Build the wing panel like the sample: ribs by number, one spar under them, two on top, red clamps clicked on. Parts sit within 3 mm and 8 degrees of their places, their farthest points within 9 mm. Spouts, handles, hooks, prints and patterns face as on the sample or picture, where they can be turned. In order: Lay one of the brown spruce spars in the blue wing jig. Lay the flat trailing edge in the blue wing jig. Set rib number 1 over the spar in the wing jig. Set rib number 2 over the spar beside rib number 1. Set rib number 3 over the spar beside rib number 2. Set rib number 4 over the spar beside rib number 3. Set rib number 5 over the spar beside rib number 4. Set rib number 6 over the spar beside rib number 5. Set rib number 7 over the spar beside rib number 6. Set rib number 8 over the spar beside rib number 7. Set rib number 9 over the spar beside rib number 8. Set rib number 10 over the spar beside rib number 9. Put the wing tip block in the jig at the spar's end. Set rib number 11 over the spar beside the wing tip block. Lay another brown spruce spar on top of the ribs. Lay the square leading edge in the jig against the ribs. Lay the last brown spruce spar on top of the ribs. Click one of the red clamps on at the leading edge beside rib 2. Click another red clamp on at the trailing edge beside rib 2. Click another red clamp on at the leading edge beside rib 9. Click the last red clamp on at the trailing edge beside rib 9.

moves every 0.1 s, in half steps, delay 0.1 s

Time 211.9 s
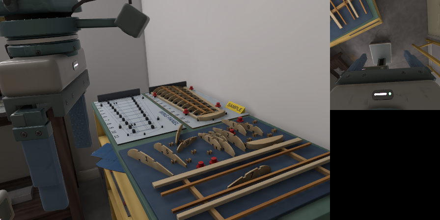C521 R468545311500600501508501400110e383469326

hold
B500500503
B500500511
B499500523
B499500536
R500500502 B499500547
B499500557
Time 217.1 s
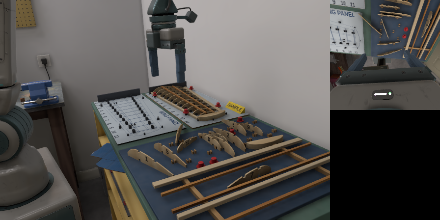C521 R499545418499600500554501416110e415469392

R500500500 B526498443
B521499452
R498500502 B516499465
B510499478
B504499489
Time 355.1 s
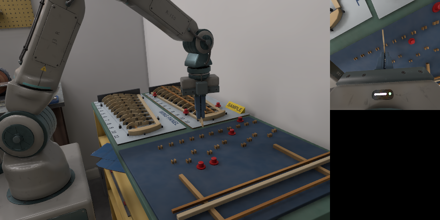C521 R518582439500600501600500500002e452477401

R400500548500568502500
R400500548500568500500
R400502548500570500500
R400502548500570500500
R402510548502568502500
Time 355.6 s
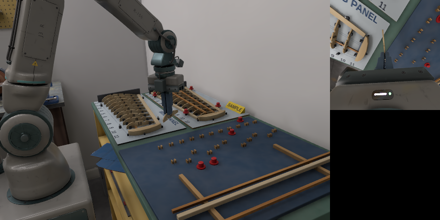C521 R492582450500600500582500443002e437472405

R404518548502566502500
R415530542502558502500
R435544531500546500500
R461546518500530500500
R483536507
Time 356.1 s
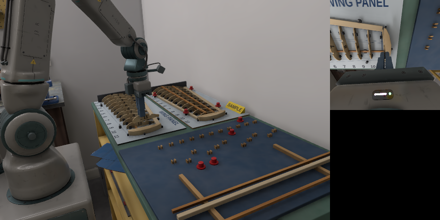C521 R470588461500600500543500410002e430470408

R496520501
R500510500
R502504500
hold
hold
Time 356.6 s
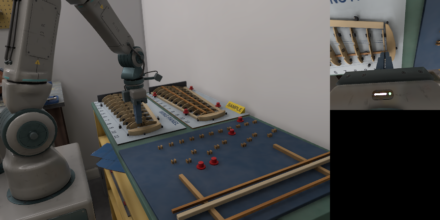C521 R468593462500600500538500407002e432472411

R500500500
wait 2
R500508500
R500516500
R500518500
R500516500
R500518500
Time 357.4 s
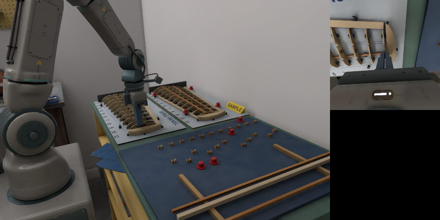C521 R468595462500600500538500407002e434472412

R500518500
R500508500
R500502500
R500500500
hold
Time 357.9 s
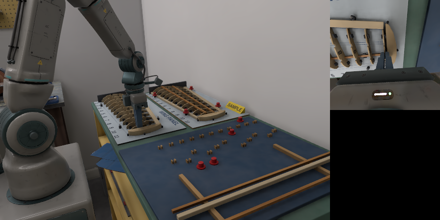C521 R468597462500600500537500407002e434473413

hold
R500500500500500500511
hold
hold
hold
R500494500
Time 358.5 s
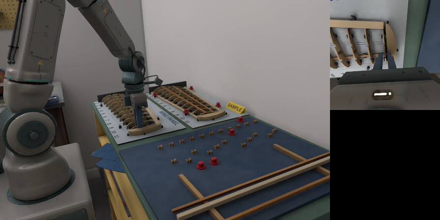C521 R468597462500600500537500407013e434473413

R500482500
R508464489
R521450471
R538450447
R555462427
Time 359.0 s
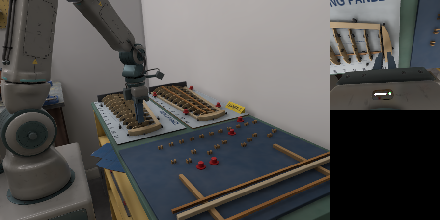C521 R470589458500600500538500407013e431471409

R566478413
R571488408
R569496405
R569498407
R569500407
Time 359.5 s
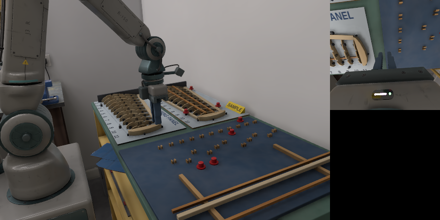C521 R487585436500600500538500407013e429469401

R571500408
R571500408
R569500407500498500500
R569500407
R571500408
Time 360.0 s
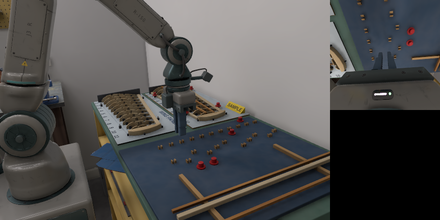C521 R505585413499600501538501408013e437471397

R571500408
R569500405
R569500407e549522469
R569500407e552524465
R571500408
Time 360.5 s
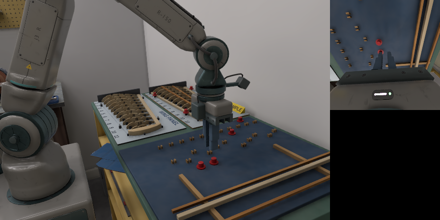C521 R523585390499600501538501408013e449475391

R571500408
R570502410
R569504407498498500500
R564508413
R558516422
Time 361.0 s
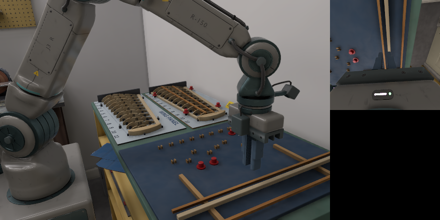C521 R541586366499600501539501408013e463484382

R545520442
R527520466
R512516486
R505510497
hold
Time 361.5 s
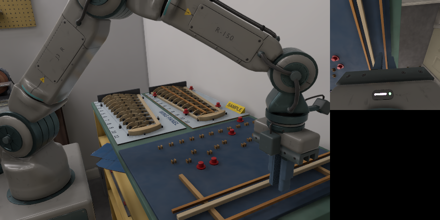C521 R549590355499600500539501408013e473492376

hold
hold
hold
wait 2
R500500500500500500505
hold
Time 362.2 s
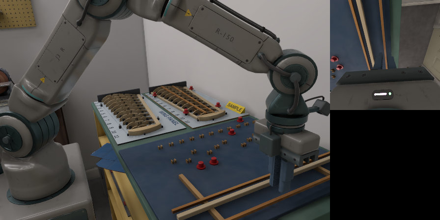C521 R549591356500600500539500408015e473492376

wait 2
R498510500
R498532500
R500542500
R502536500
R500524500
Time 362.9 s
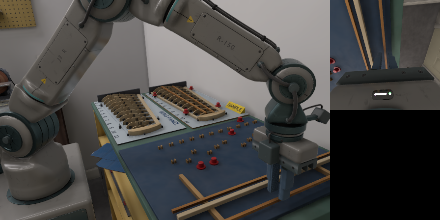C521 R549595355500600500539500408018e475494376

R498514500
R500508500
hold
hold
hold
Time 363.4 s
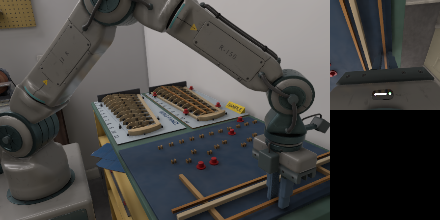C521 R549599356500600500539500408018e476495375

R500498500500500500482
hold
hold
hold
R500494500
R500480500
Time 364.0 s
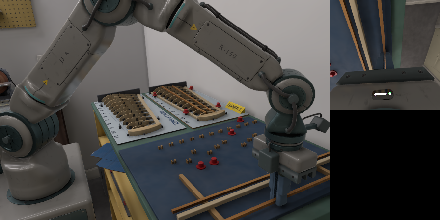C521 R549599356500600500539500408005e476495375

R493462509500498500500
R480444527502492500500
R464444553502484500500
R450454577502478500500
R439474594500474500500
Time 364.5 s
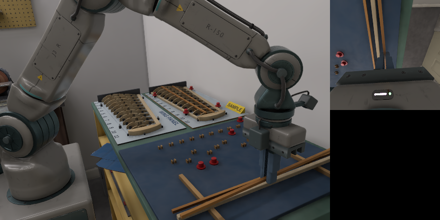C521 R544588363500600501546501411005e470489378

R436488600502472500500
R434496599502470502500
R434498599502470502500
R434500599502470500500
R434500601502472500500
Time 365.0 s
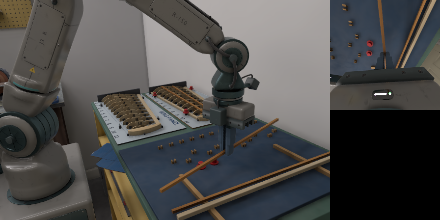C521 R527586388499600502567502426005e456478387

R434500599502472502500
R436500600502472502500
R436500602502470502500
R434500599502470502500
R434500599502472500500
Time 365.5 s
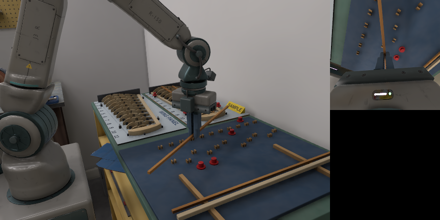C521 R511586413498600502584503445005e445473393

R434500599502472500500
R434500601502472502500
R434500599502472502500
R436500600502470502500
R434500599502470502500
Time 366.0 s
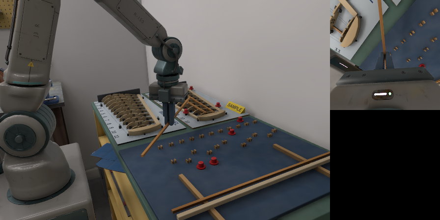C521 R494586438496600503594504468005e438471399

R434500599502472502500
R434500599502472500500
R434500599502470500500
R434500599502470502500
R436500600502472502500
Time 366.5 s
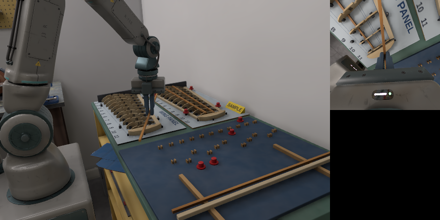C521 R478586461495600502599505491005e437472406

R434500599500472502500
R434500599500472502500
R434500599502470502500
R434502599502470502500
R434508599502472500500
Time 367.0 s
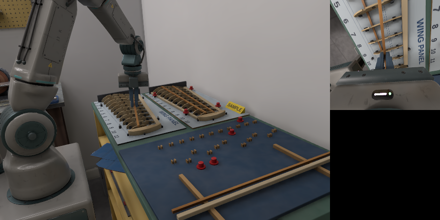C521 R460586489492600501598507519005e441476418

R439518594502474500500
R448530579502476502500
R463534555500484502500
R482534528500492500500
R495524509
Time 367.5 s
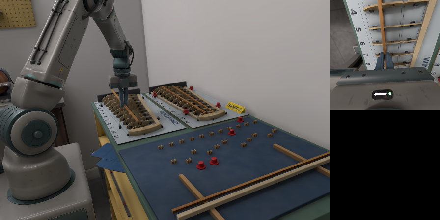C521 R447592508491600499592508537005e444485434

R500514498
hold
hold
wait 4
R500504502
R499508504
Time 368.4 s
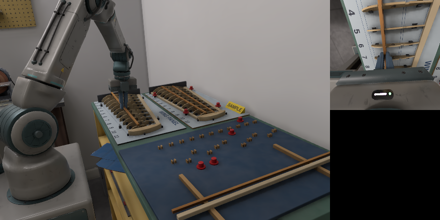C521 R447595508492600499592508538005e445486436

R500512502
R500512500
R500516498
R500516500
R500510500
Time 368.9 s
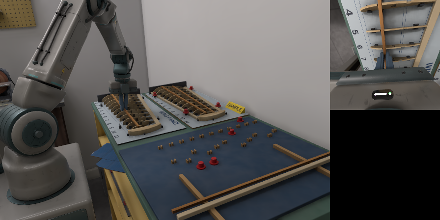C521 R447597509492600499592508538005e446487437

R500504500502500502500
R500502500
hold
hold
R498502500502500500517
hold
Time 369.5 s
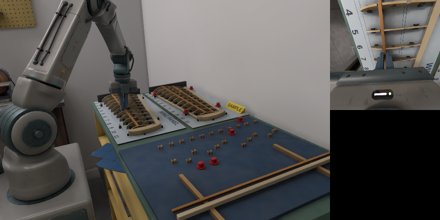C521 R447597509492600499592508538005e446487437

hold
hold
R502492500
R500480500
R506464489500504500500
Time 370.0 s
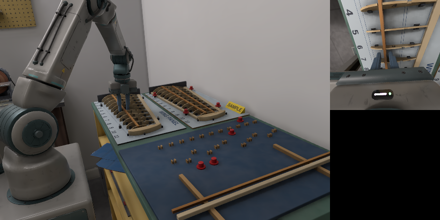C521 R447597509492600500592508538022e446487437

R517450468500508500500
R535448445500516500500
R548460420500524500500
R555478405500530500500
R558490400500530498500
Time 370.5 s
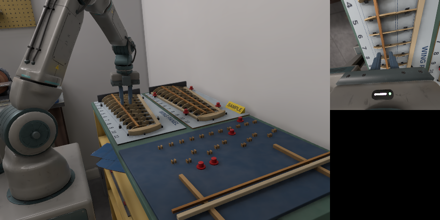C521 R453586499492600501596508528022e442480426

R560494400498530498500
R562498398498530498500
R562500400498530500500
R560500398498530500500
R560500400498530498500
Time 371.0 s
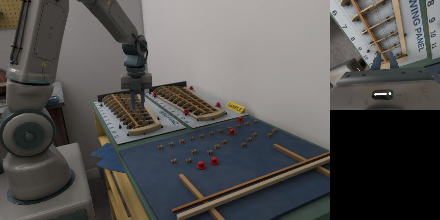C521 R468585473494600502600506501022e437473411

R560500400498530498500
R560500398498530498500
R560500398498532500500
R558500400498532500500
R560500400498530498500
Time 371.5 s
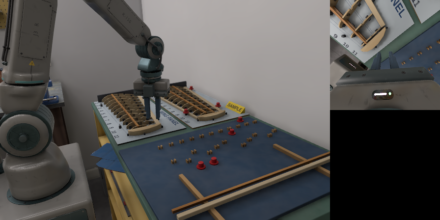C521 R483585448495600503597505474022e434470402

R560500400498530498500
R560498398498530498500
R560500398498530500500
R560500400498530500500
R560500400498530500500
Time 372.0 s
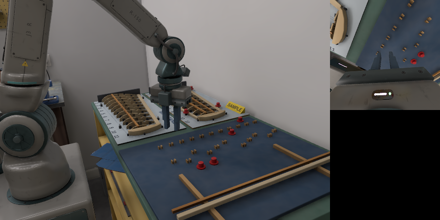C521 R499585422497600503586504450022e436471396

R560498400498530498500
R560500398498530498500
R560500398498532498500
R560500398498532500500
R558500400498530500500
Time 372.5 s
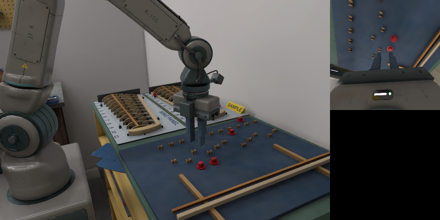C521 R514585397499600503570503428022e444473391

R558502400498530500500
R560504398496530499500
R557508403496528499500e548528465
R551516415498526498500
R538520435498520498500
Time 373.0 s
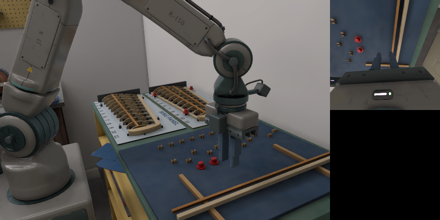C521 R529586371499600501549501413022e456479383

R522520461498512500500
R511516483
R503510494500502500500
hold
R500502500
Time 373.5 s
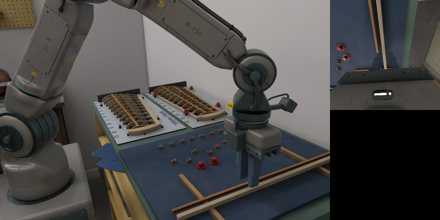C521 R535590361499600501539501408022e463484379

hold
hold
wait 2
R500516502
R500532502
R500538500
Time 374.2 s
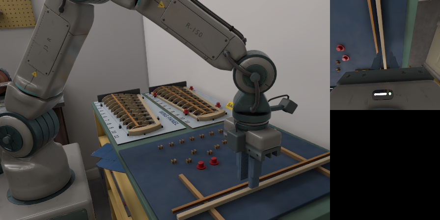C521 R535591361500600501539501408022e464484379

R500530500
R500518500
R500510500
hold
hold
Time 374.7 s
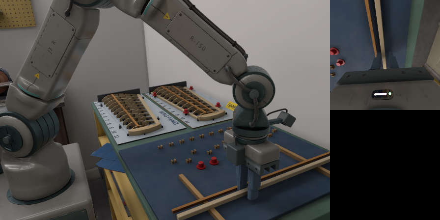C521 R535598362499600501539501408022e466486379

R500500500
hold
R500500500500500500478
hold
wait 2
R500498500
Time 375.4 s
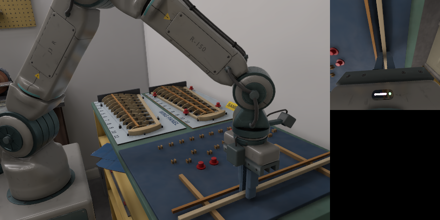C521 R535598361499600501539501408009e467486378

R500486500
R497472504
R487452520500506500500
R474442541500512500500
R455448568500518500500
